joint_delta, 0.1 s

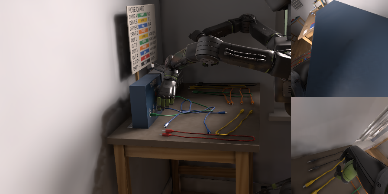R joints 126 47 -128 94 -83 115 -4, 440 -401 124, 16 -18 -97, -74 -68 1, 9, tips 17 30 106, 18 64 108, 6 44 74, -10 41 66, -22 39 60. L joints 108 15 -120 74 -92 95 -30, 577 175 38, 18 -5 -98, 5 -100 6, 1, tips 17 -35 105, 19 -56 108, 6 -45 63, -10 -43 56, -22 -42 50. Torso joints 256. Base. Camera 143 1615 504, 32 -91 -26, -95 -31 -7

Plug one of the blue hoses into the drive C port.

R499500500499500500499501t500499501i500500500m500500500r500500500l500500500 L499496501490500499494499t503487494i502515490m500501500r500501500l500500500 B500500500
